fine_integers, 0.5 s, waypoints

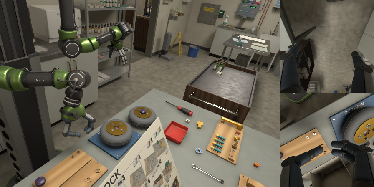R 426 -70 100, 30 14 -94, 39 89 25, 18, tips 0 -18 130, 12 17 131, -12 17 131. L 167 550 193, 4 13 -99, -98 17 -1, 126, tips 0 75 145, 12 -74 147, -12 -74 147. Base. Camera 837 -486 648, -35 79 -50, 88 46 12
42567,-7037,9958,6210,27911,2931,1816,0,-1812,12964,1152,1733,13099,-1151,1694,13061,16676,55028,19321,-19477,23161,1198,12610,0,7517,14543,1151,-7408,14653,-1152,-7408,14653,0,0,0

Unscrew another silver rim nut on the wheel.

44660,-283,10958,20784,21338,5539,1826,0,-1882,12975,1151,1722,13106,-1152,1701,13138,16668,55022,19330,-19478,23161,1194,12610,0,7519,14542,1152,-7410,14652,-1152,-7410,14652,34,27,1
